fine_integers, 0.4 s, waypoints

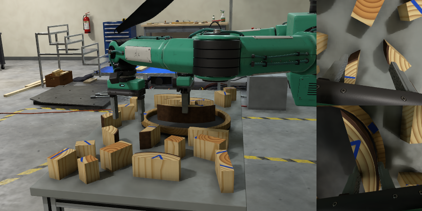R 491 150 89, 0 -1 -100, -6 100 -1, 33. L 639 341 109, -1 0 -100, 99 -15 -1, 82. Camera 243 1321 441, 28 -92 -27, -96 -28 -3
49128,14998,8929,900,-31375,139,3297,63880,34119,10902,-23822,-20392,161,8244

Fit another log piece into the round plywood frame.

49275,15227,5528,906,-31382,126,2355,63935,34085,10921,-23826,-20391,157,8244
